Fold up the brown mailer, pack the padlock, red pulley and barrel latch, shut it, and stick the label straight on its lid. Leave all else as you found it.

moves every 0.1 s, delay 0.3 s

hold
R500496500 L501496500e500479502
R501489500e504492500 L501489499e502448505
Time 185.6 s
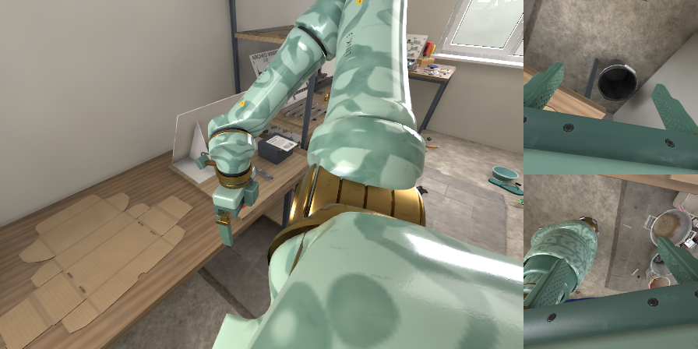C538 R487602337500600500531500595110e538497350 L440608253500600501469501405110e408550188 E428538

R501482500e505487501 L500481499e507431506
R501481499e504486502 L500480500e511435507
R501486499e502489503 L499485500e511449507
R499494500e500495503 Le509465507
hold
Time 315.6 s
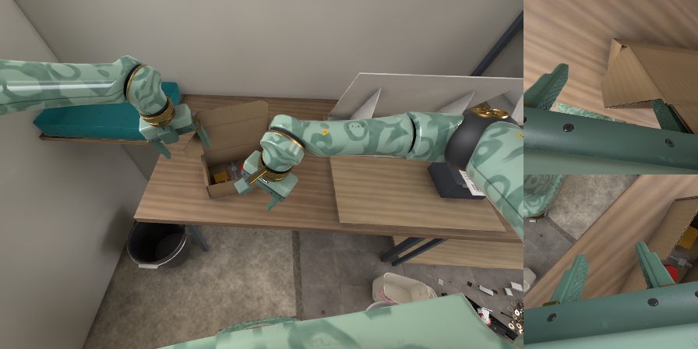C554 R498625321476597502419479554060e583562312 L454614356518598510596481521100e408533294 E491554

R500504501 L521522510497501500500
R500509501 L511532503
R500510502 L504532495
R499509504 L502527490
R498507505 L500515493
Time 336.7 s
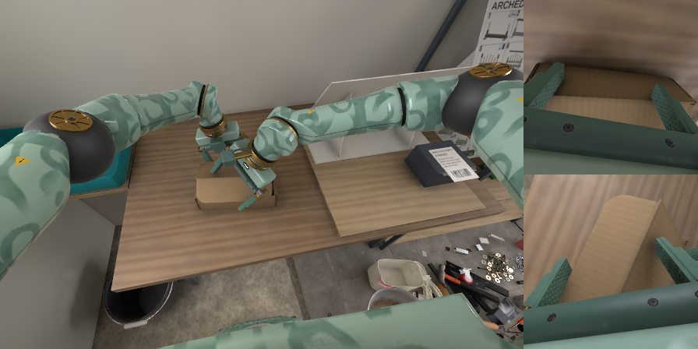C554 R479618327443582494440463571106e577548318 L478633360521598496598479505110e441552300 E491554

R504506511508503493490
R504507508506504490484
R504509505503507485500e475486505
R504509501501509482491e467484505
R504509499501510482500e465486503
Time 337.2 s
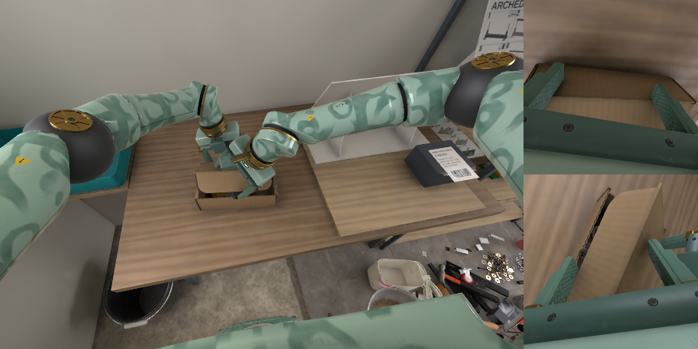C554 R480618334447584511441453566078e576545318 L478633360521598496598479505110e441552300 E491554

R504509498500511482512
R505506496497508485500
R505502493495504488516 L500497499
R507502490494502489500 L500483501
R505504488494501490506 L500467504500500501480
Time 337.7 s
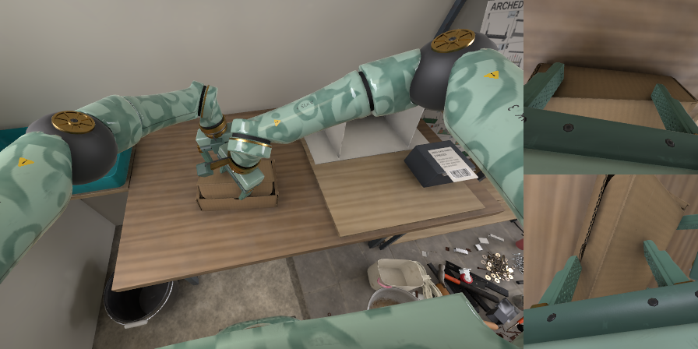C554 R481623334476595518442471576078e561539320 L478633360521598495598479505110e442553300 E491554

R504508488495500492500 L498463500501500504500
R504510490496500494500 L497466494501500507472
R503511493 L496471490502501508500
R501510497 L496472488502501509476
R501508499 L497472486502500510500
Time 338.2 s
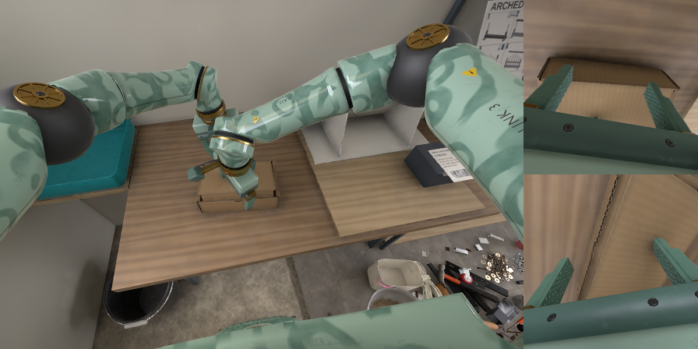C554 R484626329493599510440488579100e552537320 L478621360517598496598483504076e438544301 E491554

R501505499 L496475487502500510500
L498484492
R500502500 L499494497500500502500
hold
hold
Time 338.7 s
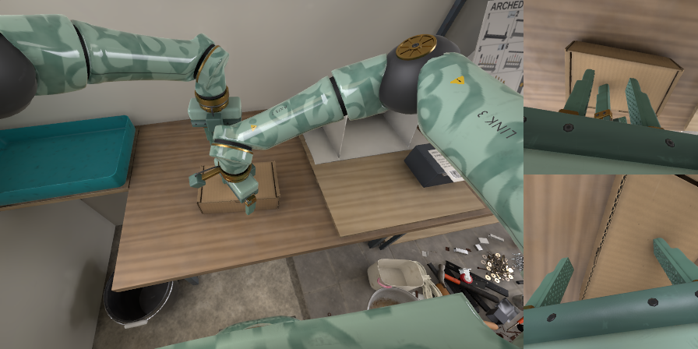C554 R484630328494599509440489579100e551540320 L476607354501600501600499503040e434527301 E491554

R502480499
R508462499500501500491
R526463499503501500500
R546476497505501500486
R560486496506501500500e551475496 L501500499
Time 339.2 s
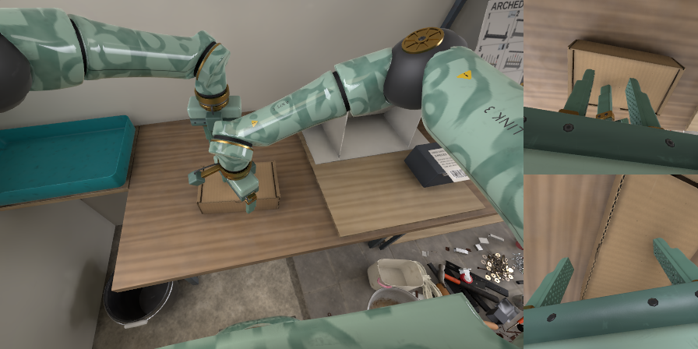C554 R485624328494599509440490579100e551538319 L476606353500600500600500503040e434525300 E491554

R566491496507501499490
R566491495507501499500e559486487
R566491495507502500490e568497480
R567492495507502500500e573507472
R567492495507501499491e571509464
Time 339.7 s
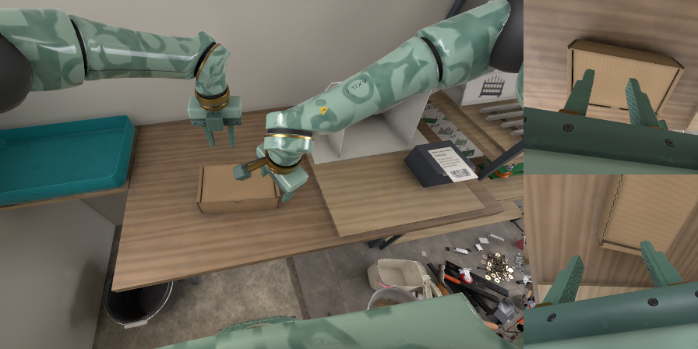C554 R512615327495598520441481579072e574524318 L476606353500600500600500503040e434525301 E491554

R567492495508501499500e570513453
R565492496509501500492e571518439
R564495496510502502500e568529423
R565498497512503504495e558534408
R566500499514504505500
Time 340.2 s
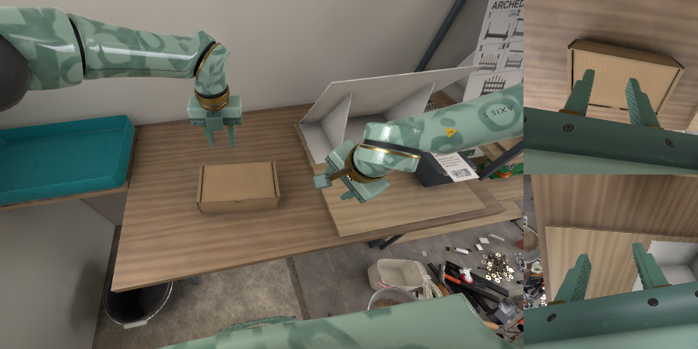C554 R548610324495594533443470577045e612526301 L476606353500600500600500503040e434525300 E491554

R565502500517504507497
R563505501520505510500
R563507502522506512500
R564509502523506514500
R563511501524505515496
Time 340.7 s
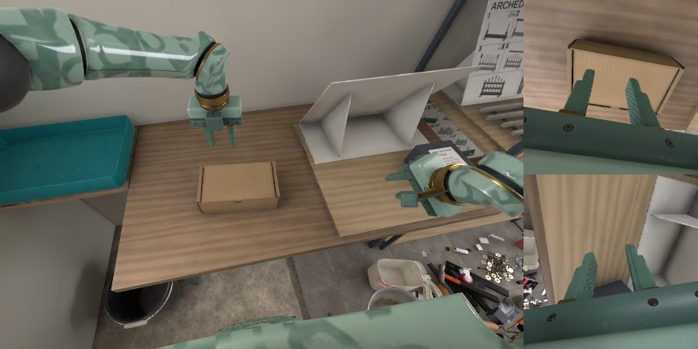C554 R582610324489582556452446569037e639540253 L476606353500600500600500503040e434525301 E491554

R562512501525505516500
R559510501524505516500e492522485
R543506501517504511500e499509502
R525501501510503506500e504498512
R513499500506501505500e511480528
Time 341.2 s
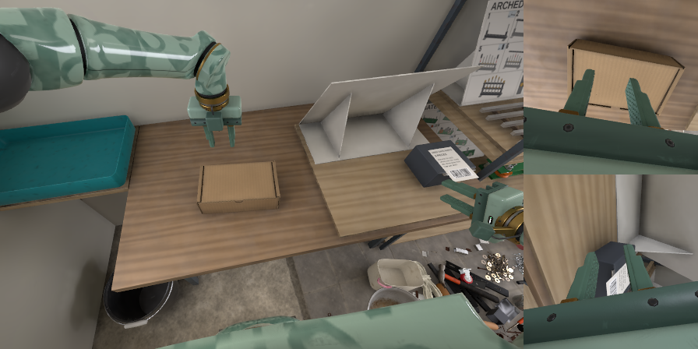C554 R616616325478547586477412542033e635549218 L476606353500600500600500503040e434525301 E491554

R514501500505502503497e514470543
R517503502505503502500e511477545
R516502502506503503500e505486540
R514501501506502503500
R514501500505501503500
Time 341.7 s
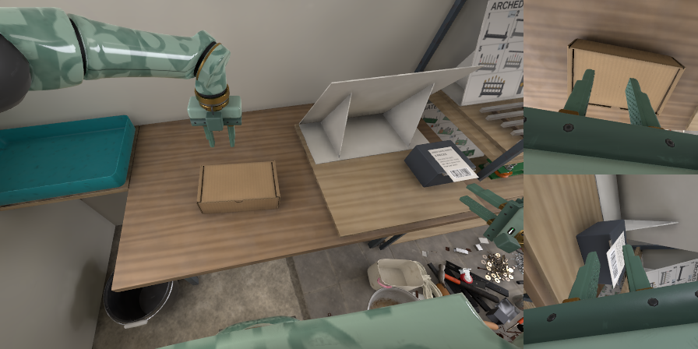C554 R629618325478529593488405527030e638544229 L476606353500600500600500503040e434525301 E491554

R514502500505501503500
R512506507506502503500
R509511516505502503500
R504510514503501502500
R501504506502500501500
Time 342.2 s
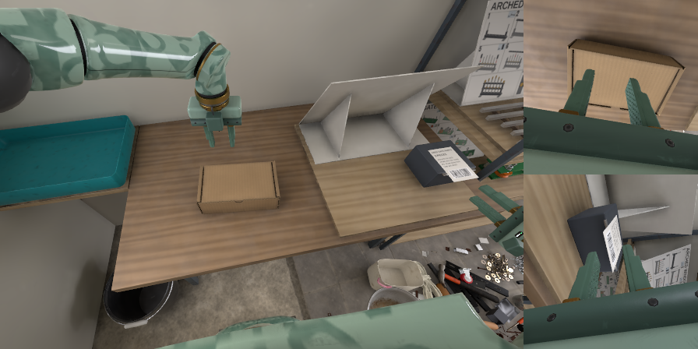C554 R637619326479519596494402518030e639541247 L476606353500600500600500503040e434525301 E491554

hold
hold
hold
hold
hold
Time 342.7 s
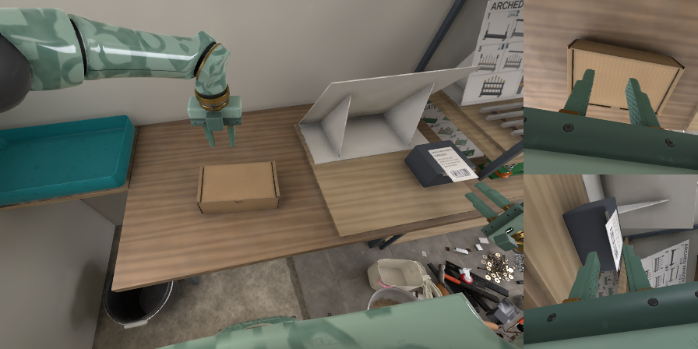C554 R638622330479514597497401513030e636546261 L476606353500600500600500503040e434525301 E491554

R499499500
hold
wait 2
R501500511500502500497
R502501523500503500494e497505508
R500501527e497506507
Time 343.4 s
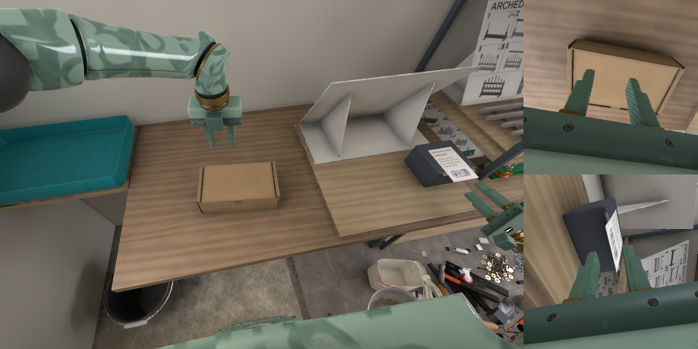C554 R638622331479514597497401513030e637545261 L476606353500600500600500503040e434525301 E491554

R498501522
R498499513
R498499505
hold
R500499499500500500476
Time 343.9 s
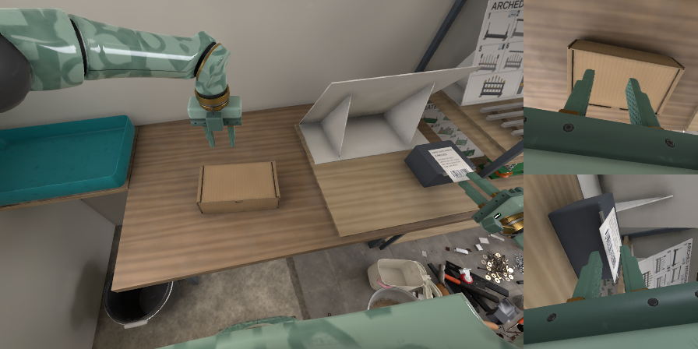C554 R638623340482514597498401514024e635548264 L476606353500600500600500503040e434525300 E491554

hold
hold
R500500500
hold
hold
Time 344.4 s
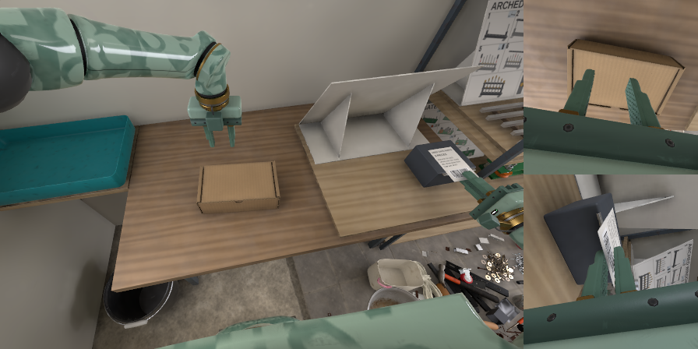C554 R638622342482514597498401514000e635548264 L476606353500600500600500503040e434525301 E491554

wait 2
R500499500
R500491500498501499500
R500482500496501499500
R500473499495500499500
R499469497494499499500e508477462 Le500499500
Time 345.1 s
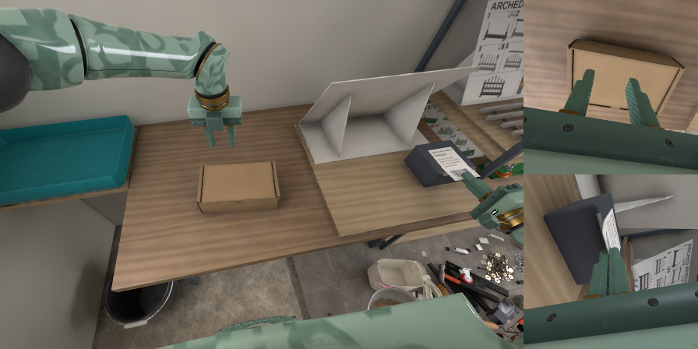C554 R638622342482514597498401513000e635548264 L476606353500600500600500503040e434525301 E491554

R500467497493500499500
R501468497493500498500
R500478499
hold
R500500500
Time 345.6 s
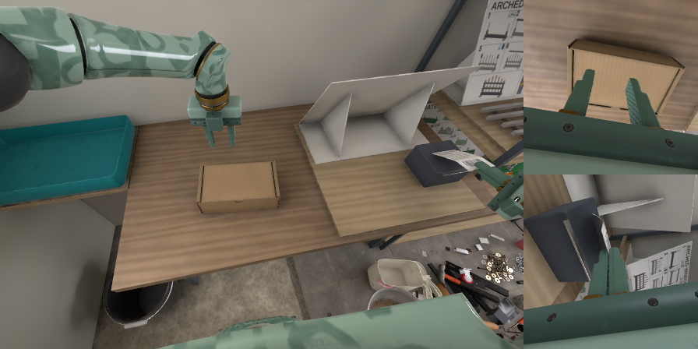C554 R638609341483524596496403524000e639537248 L476606353500600500600500503040e434525301 E491554

hold
hold
hold
hold
hold
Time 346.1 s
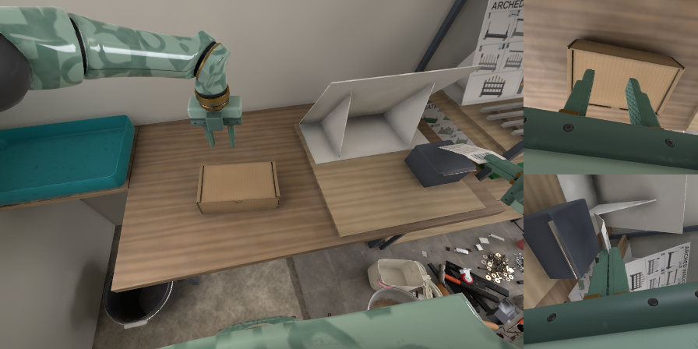C554 R638604341483527595495404527000e639533242 L476606353500600500600500503040e434525300 E491554

hold
R483486498495501500500
R467474498491501499500
R463471497491501498500
R467476498493500498500
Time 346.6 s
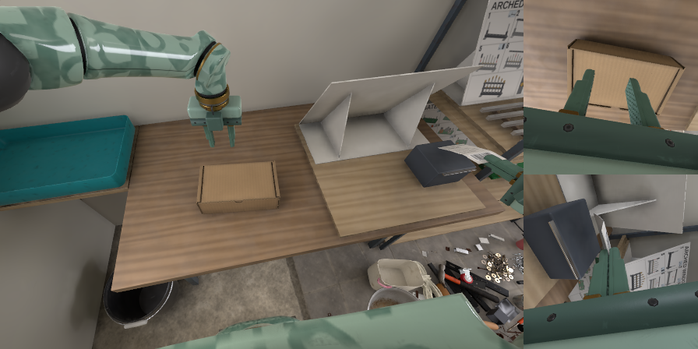C554 R638604341483527595495404527000e639533243 L476606353500600500600500503040e434525301 E491554

R469481499494500499500
R464484499494500499500
R460487499495500499500
R455494501497501499500e497476530
R451499503e498492534
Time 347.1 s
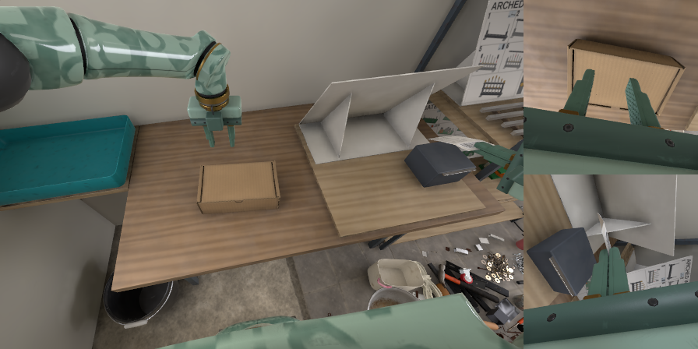C554 R621591340485541590493409540000e638526232 L476606353500600500600500503040e434525301 E491554

R448505503500501500500
R448507503501501501500
R447508503502501501500
R446508504502501500500
R446508504502501500500
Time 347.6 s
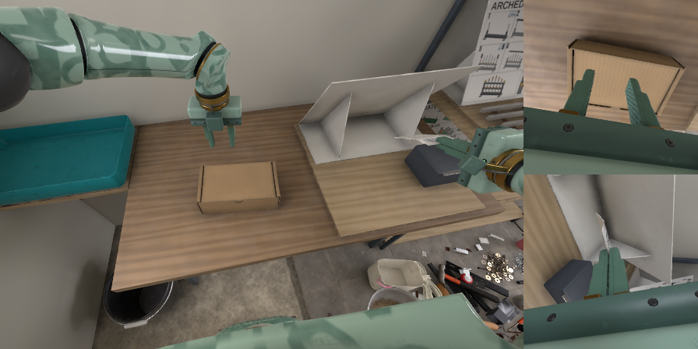C554 R596589340486545588493411545000e637518247 L476606353500600500600500503040e434525300 E491554

R446508503502501500500
R446508502502501500500
R446508501502501501500
R446509498502501501500e464562530
R446509496502501500500
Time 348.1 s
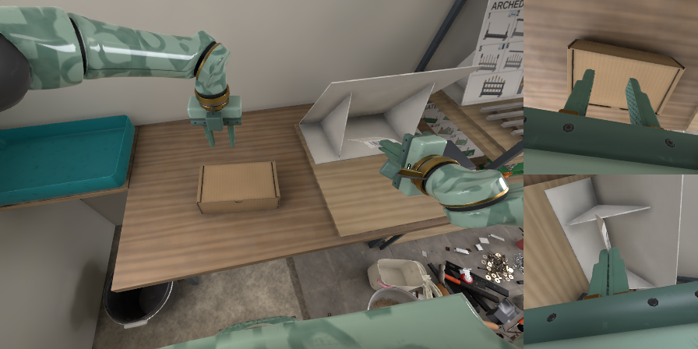C554 R568594342488542590494409542000e636547263 L476606353500600500600500503040e434525300 E491554

R446509494502501500500
R447510492502501500500
R447510490502501500500
R446510490502501500500e445537508
R447509491
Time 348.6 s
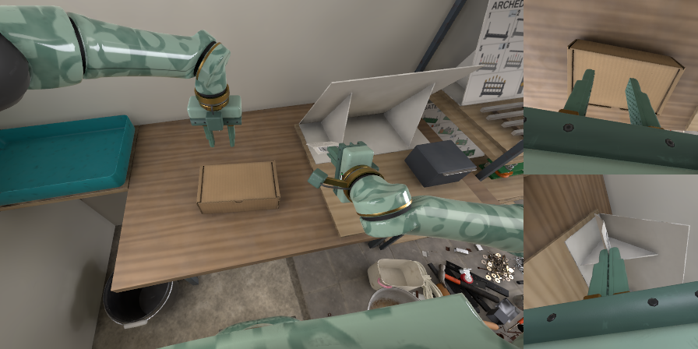C554 R539599341489540591496408540000e616579277 L476606353500600500600500503040e434525300 E491554

R446509491502500501500
R447510490502501501500
R448510491502501500500e447515500
R447510491502500500500e448510501
R448509491502500501500e450506498
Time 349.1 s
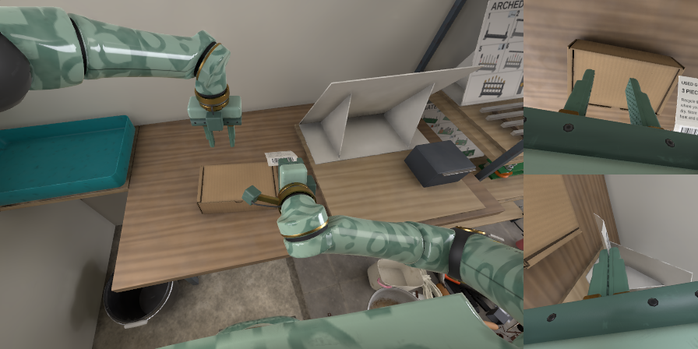C554 R511605337491537592496407537000e586599280 L476606353500600500600500503040e434525301 E491554

R465506493e466503497
R486502496
R499501499
hold
hold
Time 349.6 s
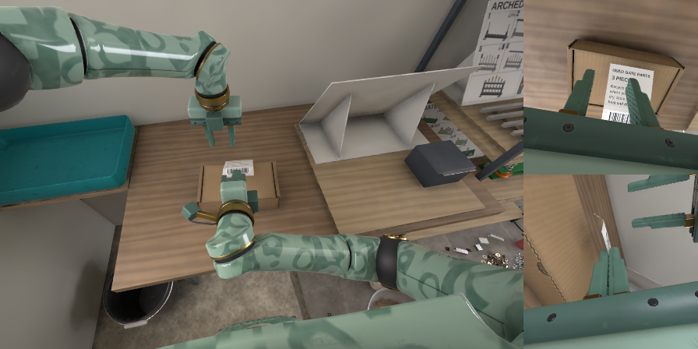C554 R486610333493534594497406534000e561605279 L476606353500600500600500503040e434525301 E491554

hold
R502507500500501500500 L509511498500499500500
R503514500 L518522496500498500500
R503516497501500500500 L522528494500497500500
R502514494503500500500 L521525495500497500500
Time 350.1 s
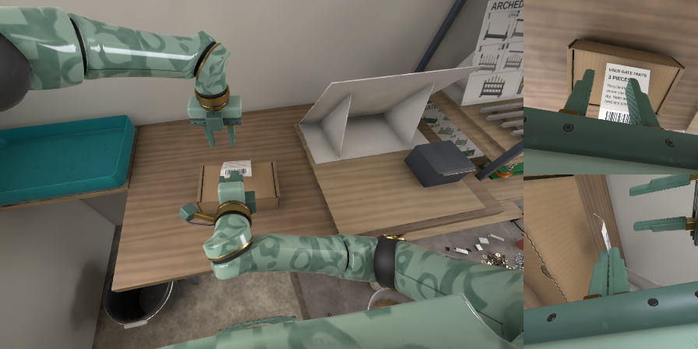C554 R485610333492534594498406534000e560605279 L476606353500600500600500503040e434525301 E491554

R500515492505500500500 L513516496
R500515493506500500500
R500514495506500501500
R500513497505500501500
R501511499504500500500
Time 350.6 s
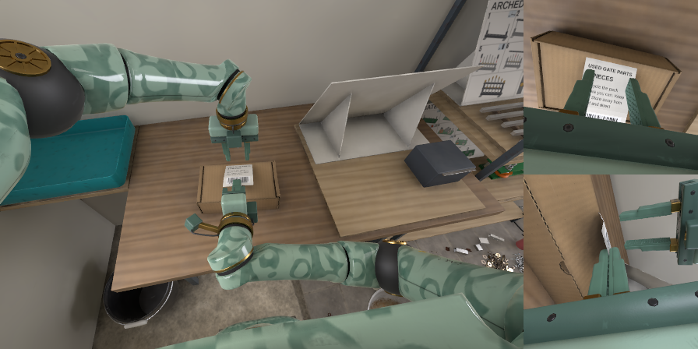C554 R486618331493530595498405530000e562606277 L485618351500600499600500507040e442534302 E491554

R500508500504500500500
R500504500
hold
hold
hold
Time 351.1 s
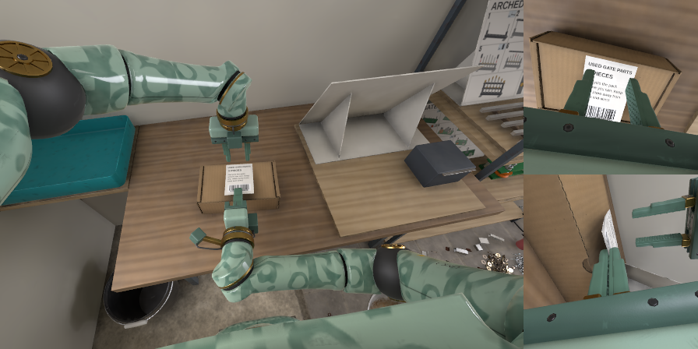C554 R486625330493521597499402521000e562607275 L485618351500600500600500507040e442534302 E491554

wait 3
R500499501 L501514497
L501528495
R499500501 L501528496
L500519499
L500510499
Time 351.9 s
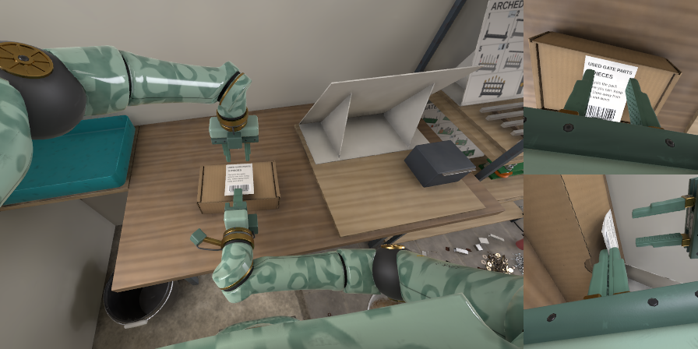C554 R486625330493521598499402521000e562607275 L485620351500600500600500507040e442535302 E491554

R500499499500499500512
R500497499
R500495500500500500511e501499504
R500495500
R500495499
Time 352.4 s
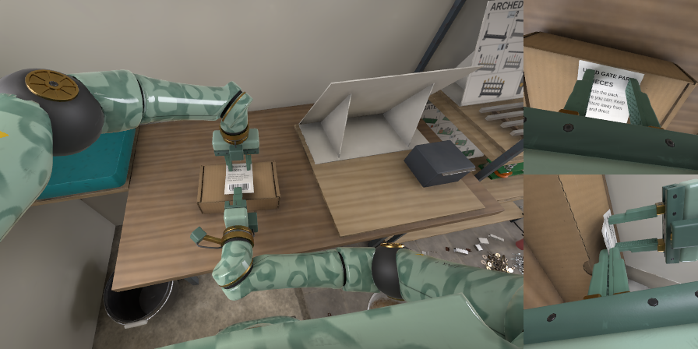C554 R486625331493521598499402521008e562606276 L486628350500600500600500508040e443540302 E491554

R500496497
R501497493
R501497489
R504497487
R521498492
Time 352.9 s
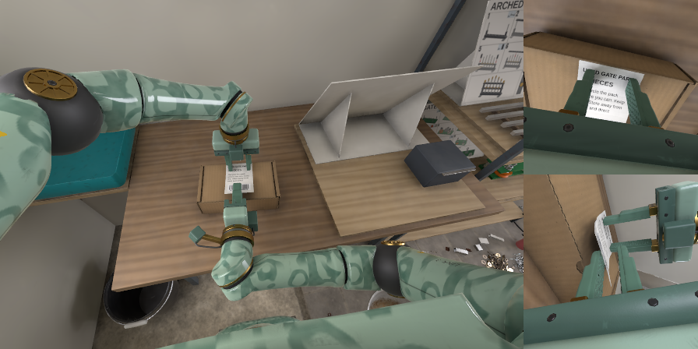C554 R486622330493521598499402521019e562606277 L486628350500600500600500508040e443540302 E491554

R540500499500500500503e540496501 L500505499
R549500504499500500500e548491503 L500500499
R549498506498500500507e549488502 L500495496
R548494506497500499500e548484501 L501494481
R548491507495500499510e547480502 L502496468
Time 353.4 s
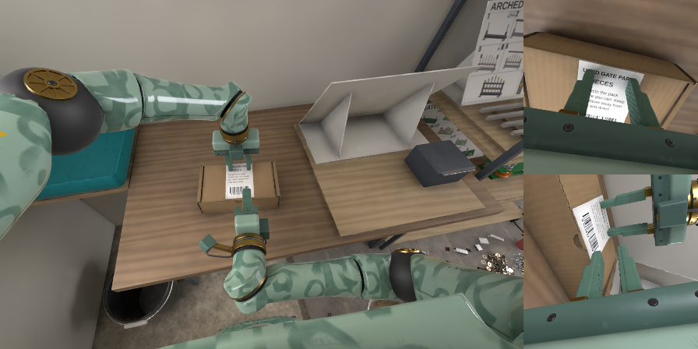C554 R495621325493521598499402521022e571607274 L486628350500600500600500508040e443540302 E491554

R548489508494501499500e546476502 L501502474
R547489509493501500511e544473501 L501506490
R546488510492501500500e544468500 L500508498
R543488509492500499500 L500507499500500500500
R527492505495500499500
